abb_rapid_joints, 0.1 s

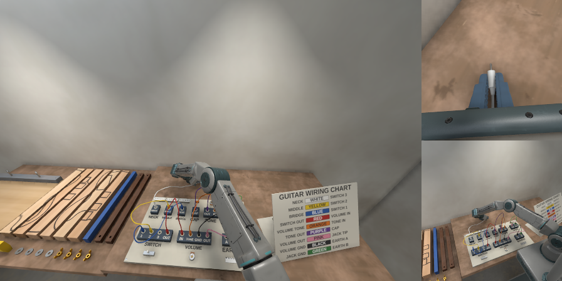R joints -22 76 29 54 -75 78 -53, 692 254 16, 35 -59 -73, -86 -51 0, 11. Torso joints 585. Base. Camera 13 155 769, 85 5 -53, 6 -100 0
MoveAbsJ [-22.3,76.1,29.2,54.3,-75.4,78.4,-53.3], vmax, fine, tool0;
g_MoveTo 10.5;
Set_torso [584.9];
Set_base [0.0,0.0,0.0];

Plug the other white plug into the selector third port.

MoveAbsJ [-20.6,73.0,32.7,57.7,-76.9,79.5,-49.8], vmax, fine, tool0;
g_MoveTo 0.2;
